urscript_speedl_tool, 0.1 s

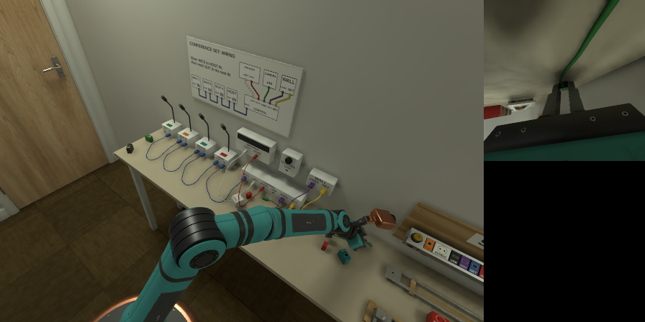R 554 863 507, 76 65 -1, 1 0 100, 16. Base. Camera 880, 3 65 76, 100 -5 0

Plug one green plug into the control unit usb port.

speedl(in_tool([-0.076, 0.000, -0.063, 0.00, 0.00, 0.00]), a=5)
rq_move(255)
set_base([0.000, 0.000, 0.00])
